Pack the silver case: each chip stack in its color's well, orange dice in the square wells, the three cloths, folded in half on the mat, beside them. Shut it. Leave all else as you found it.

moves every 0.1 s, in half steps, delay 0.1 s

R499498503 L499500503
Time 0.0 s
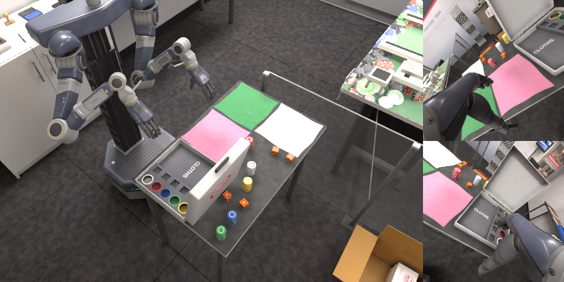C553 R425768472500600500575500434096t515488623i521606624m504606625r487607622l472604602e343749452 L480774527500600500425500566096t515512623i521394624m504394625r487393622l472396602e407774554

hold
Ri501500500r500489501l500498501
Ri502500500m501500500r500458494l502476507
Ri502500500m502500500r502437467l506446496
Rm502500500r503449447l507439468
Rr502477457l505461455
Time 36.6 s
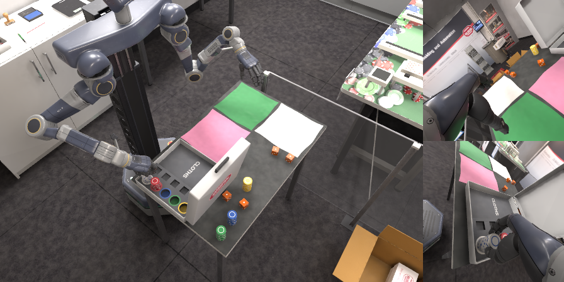C553 R420797431500600497597501524031t516524624i524568625m506572625r490542556l478542551e324743452 L539767540519594472447534578096t515512623i521394624m504394625r487393622l472396602e469785580

R498500501
hold
hold
hold
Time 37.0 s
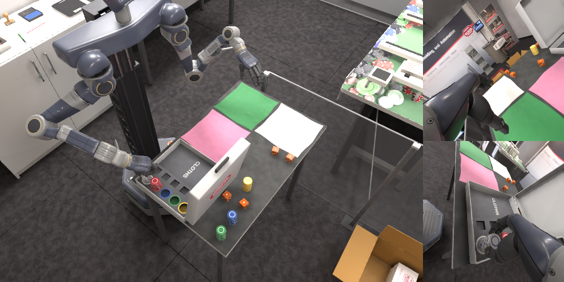C553 R420797431500600497597501524031t516524624i524568625m506572625r490542556l478542551e324744452 L539767540519594472447534578096t515512623i521394624m504394625r487393622l472396602e469785580

R501502502
R501508502
R499510503
R499510503
R498508501e498494496
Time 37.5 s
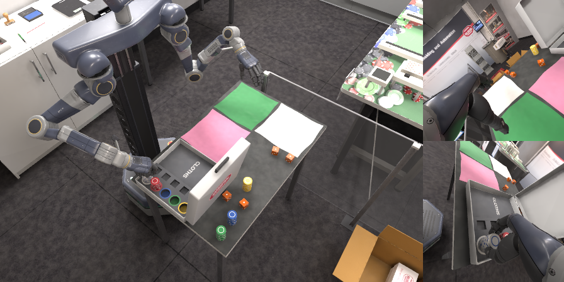C553 R420799431500600498597500524031t516524624i524568625m506572625r490542556l478542551e325745453 L539767540519594472447534578096t515512623i521394624m504394625r487393622l472396602e469785580

R498504501e497486490
Re499490494
R499498503
hold
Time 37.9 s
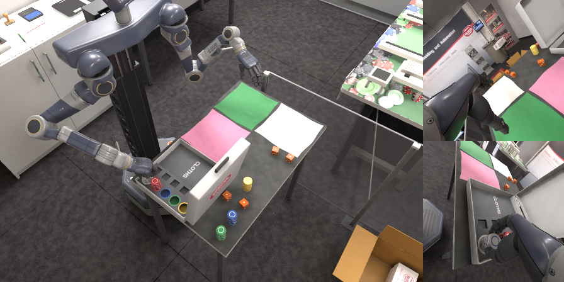C553 R420800431500600497597501524031t516524624i524568625m506572625r490542556l478542551e324743452 L539767540519594472447534578096t515512623i521394624m504394625r487393622l472396602e469785580

hold
R498500501t502516496i498492498m500492498r500501500
Rt501505499i499497499m500497499
Rt500499500i500501500m500501500r500499500
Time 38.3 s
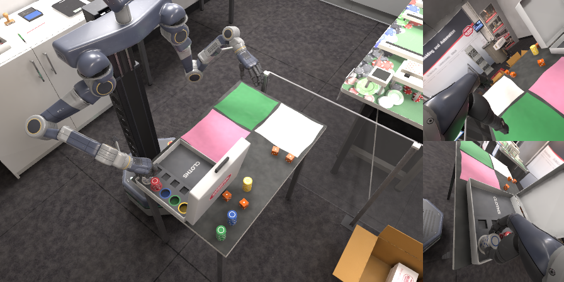C553 R420801431500600497597500524031t516524624i524568625m506572626r490543556l478542551e324743452 L539767540519594472447534578096t515512623i521394624m504394625r487393622l472396602e469785580

Rt500498500i501502500m500502500r500499500
Rt500497500i500503500m500503500
Rt500496500i500504500m500504500
Rt500491500i500509500m500508500r500500503l501498502
Rt499493500i500508500m500505500r500499504l500499503
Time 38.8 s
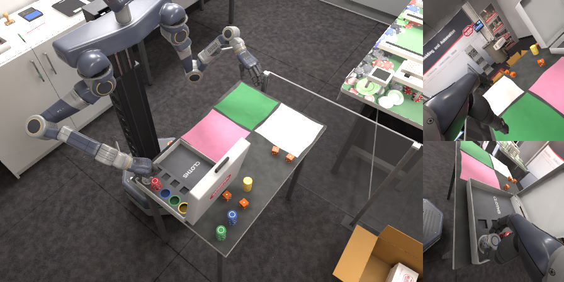C553 R420801431500600497597501524038t516520624i524572625m506575626r490542556l478542551e324743452 L539767540519594472447534578096t515512623i521394624m504394625r487393622l472396602e469785580

Rr500499507l501498506
Rl500499504
Rr500500504
Rr500500502l500500502
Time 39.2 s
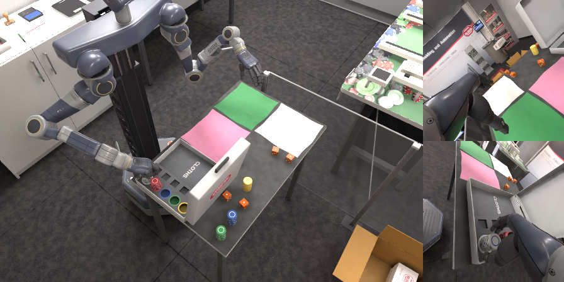C553 R420801431500600497597501524052t515513624i524580625m506580626r490540563l479540556e324743452 L539767540519594472447534578096t515512623i521394624m504394625r487393622l472396602e469785580

Rr500500502
hold
Rl500500501
R499496503
R499484503
R501468502i500501500m500501500l501500501
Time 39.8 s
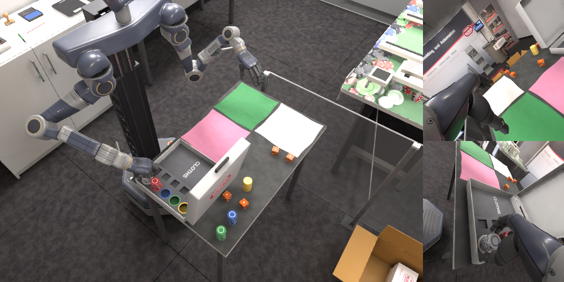C553 R420800431500600497597501524052t515513624i524580625m506580626r490541566l478539559e324743452 L539767540519594472447534578096t515512623i521394624m504394625r487393622l472396602e469785580

R504450500500502500500
R513438498500508500500t500498500i500502500m500502500
R526438498502518499500i500502500e509474469
R536444495504524498500t500497500i500503500m500502500
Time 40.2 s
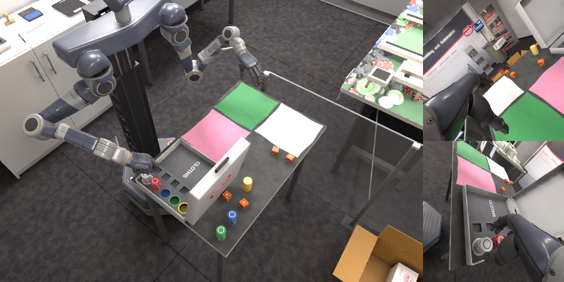C553 R422790431500600497598501521053t515513624i524581625m506581626r490541566l479539560e324739449 L539767540519594472447534578096t515512623i521394624m504394625r487393622l472396602e469785580

R536454495503524501500
R531462495503522501500t500498500i500502500m500502500
R523470497502516499500
R515478499499510498500
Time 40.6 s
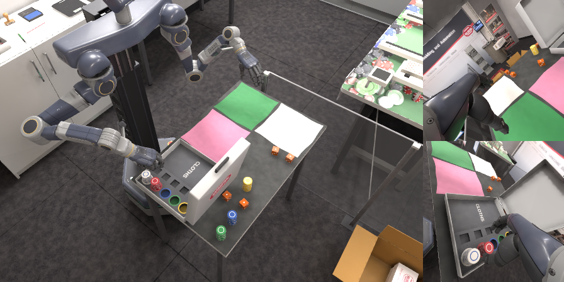C553 R430780430500600500600500503058t515510624i524584625m506583626r490541566l479539560e328735441 L539767540519594472447534578096t515512623i521394624m504394625r487393622l472396602e469785580

R507488501499506498500
hold
hold
hold
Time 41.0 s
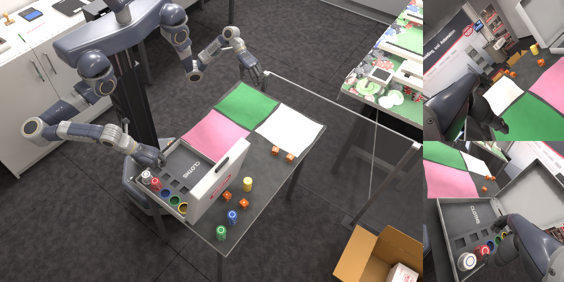C553 R432777429500600500600500498060t515510624i524584625m506584626r490541566l479539560e329734439 L539767540519594472447534578096t515512623i521394624m504394625r487393622l472396602e469785580

hold
hold
R498500501
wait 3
B500496501
B500489503
B499481506
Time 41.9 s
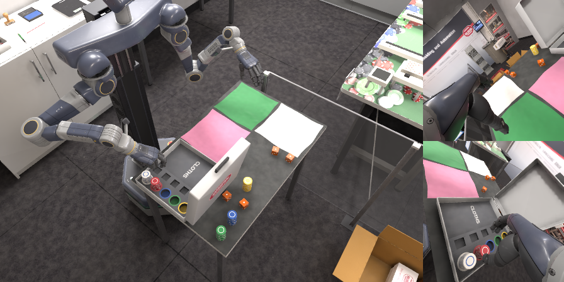C553 R432777429500600500600500498060t515510624i524584625m506584626r490541566l479539560e329734439 L539767540519594472447534578096t515512623i521394624m504394625r487393622l472396602e469785580

B499473508
L494496496499500498500 B498466510
B498459512
B498453514
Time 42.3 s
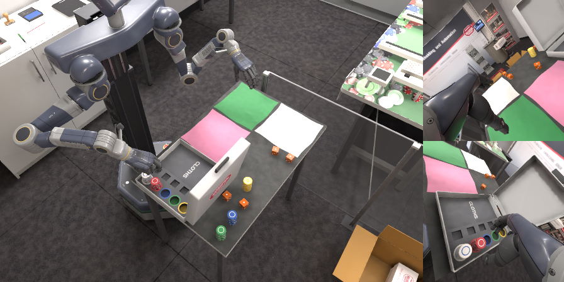C553 R427777422500600499600500501060t515510624i524584625m506584626r490541566l479539560e324734429 L531767535520594472446534577096t515512623i521394624m504394625r487393622l472396602e460786573

B499448516
B499444517
B498440518
B498437519
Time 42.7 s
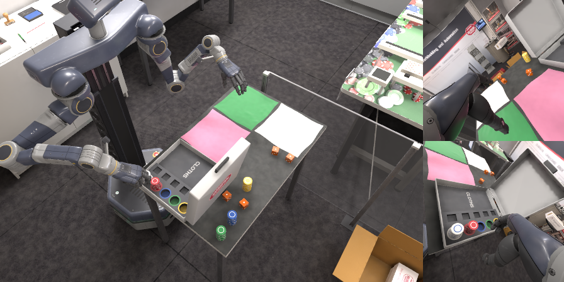C553 R417777406500600500600500506060t515510624i524584625m506584626r490541566l479539560e314734408 L516767525521594473442534574096t515512623i521394624m504394625r487393622l472396602e443786559

B498435520
B498433520
B498433520
B498434520
